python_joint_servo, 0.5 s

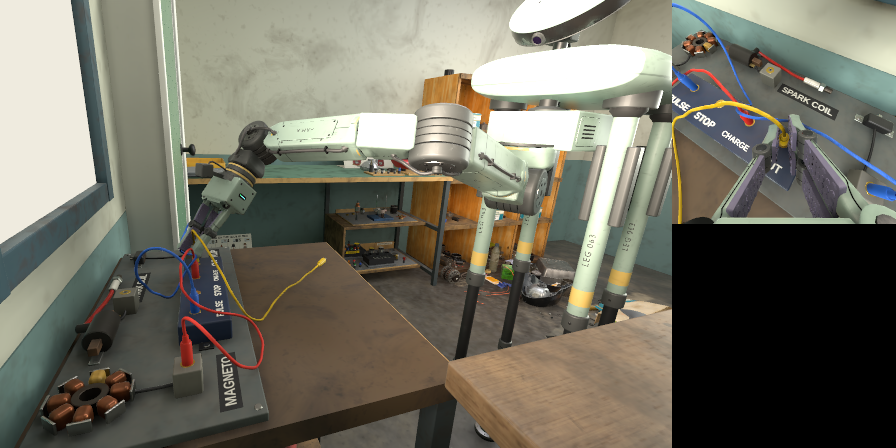R joints -15 109 100 82 111 81 -89, 902 -203 79, 61 21 -76, 32 -95 0, 10. Torso joints 618. Base. Camera 1020 451 310, -53 -80 -27, -84 54 5
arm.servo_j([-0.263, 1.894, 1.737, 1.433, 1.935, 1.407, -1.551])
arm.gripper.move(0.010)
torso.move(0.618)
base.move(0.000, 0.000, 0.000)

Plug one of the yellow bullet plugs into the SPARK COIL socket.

arm.servo_j([-0.263, 1.942, 1.693, 1.392, 1.886, 1.439, -1.489])
arm.gripper.move(0.000)
